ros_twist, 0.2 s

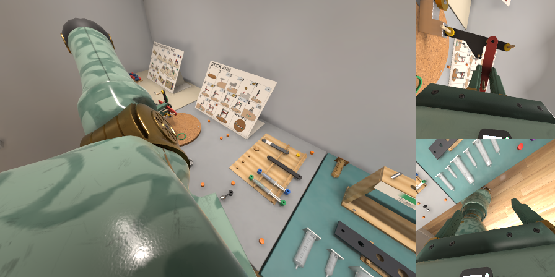R 346 -222 330, -1 0 -100, 0 -100 0, 110. L 166 666 168, 82 58 0, -1 2 100, 19. Base. Head 66 46. Camera 123 73 535, 28 64 -72, 91 -41 0

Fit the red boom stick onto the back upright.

right_twist: {linear: {x: 0.000, y: 0.000, z: 0.000}, angular: {x: 0.00, y: 0.00, z: 0.00}}
right_gripper: {position: 0.110}
left_twist: {linear: {x: 0.007, y: 0.005, z: -0.024}, angular: {x: -0.06, y: -0.02, z: -0.02}}
left_gripper: {position: 0.000}
cmd_vel: {linear: {x: 0.000, y: 0.000}, angular: {z: 0.00}}
head: {pan: 0.00, tilt: 0.00}
